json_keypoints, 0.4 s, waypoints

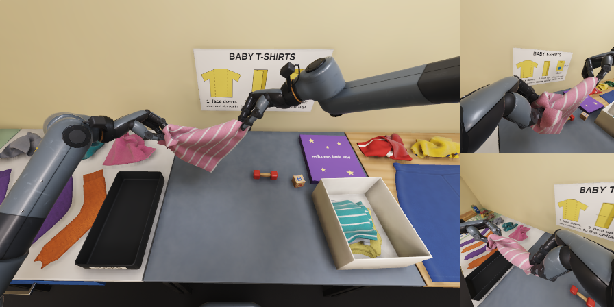R 559 -34 387, -39 60 -70, 91 38 -18, 0, tips 15 38 124, 24 50 125, 6 51 125, -13 48 121. L 543 188 350, -3 -72 -70, -98 16 -12, 0, tips 18 -44 121, 25 -61 125, 6 -61 125, -13 -54 121. Base. Head 0 49. Camera 129 0 748, 66 0 -75, 0 -100 0
{"right": {"points": [606.1, -106.3, 470.9, 549.8, -38.2, 389.1, 567.9, -30.6, 385.5], "thumb": [14.6, 38.0, 124.0], "index": [23.7, 49.6, 124.7], "middle": [5.6, 51.2, 125.5], "ring": [-12.6, 47.7, 121.3]}, "left": {"points": [546.5, 274.1, 433.6, 532.9, 189.6, 348.9, 552.6, 186.3, 351.4], "thumb": [18.2, -44.2, 120.9], "index": [24.8, -61.1, 125.1], "middle": [5.6, -60.6, 125.0], "ring": [-13.2, -54.5, 120.9]}, "base": [0.0, 0.0, 0.000], "head": [0.002, 0.850]}

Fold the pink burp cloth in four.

{"right": {"points": [608.1, -83.6, 505.2, 553.8, -38.8, 407.5, 571.9, -30.1, 403.6], "thumb": [21.4, 74.2, 106.0], "index": [21.8, 28.3, 114.1], "middle": [5.6, 38.7, 119.1], "ring": [-13.0, 47.6, 121.3]}, "left": {"points": [546.8, 278.3, 398.4, 532.2, 186.6, 321.8, 552.0, 184.3, 323.3], "thumb": [21.3, -67.3, 109.4], "index": [22.8, -40.1, 117.1], "middle": [5.6, -49.9, 120.5], "ring": [-13.3, -54.2, 120.9]}, "base": [-0.1, 0.0, 0.000], "head": [0.000, 0.850]}
